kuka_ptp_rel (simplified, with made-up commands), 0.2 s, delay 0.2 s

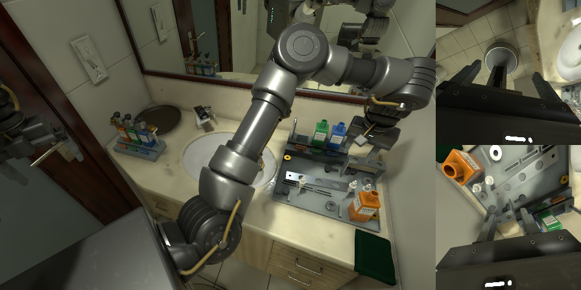R joints 149 48 62 89 69 29 7, 50 -781 178, 6 -9 -99, 94 33 3, 51. L joints 156 -3 -114 97 -49 62 -161, 386 -22 343, 0 0 -100, 0 -100 0, 110. Torso joints 611. Base. Camera -101 -212 690, 62 -33 -71, -54 -84 -9

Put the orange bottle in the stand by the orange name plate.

R: PTP_REL {A1 3.20, A2 0.97, A3 -5.88, A4 1.91, A5 0.32, A6 1.73, A7 0.46}
L: PTP_REL {A1 -0.04, A2 -0.19, A3 -0.08, A4 -0.23, A5 0.00, A6 0.09, A7 -0.08}
